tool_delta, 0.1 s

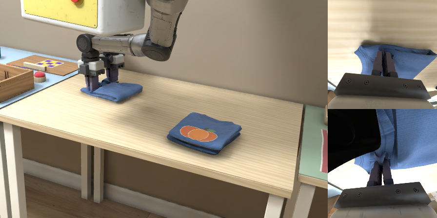R -246 513 1428, 9 99 -6, 84 -10 -53, 8. L -180 512 1536, 9 99 -5, 84 -10 -54, 7. Base. Camera 1325, 3 38 92, 100 -8 0

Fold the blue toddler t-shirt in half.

R500500501500500500522 L500500501500500500523 B500500500
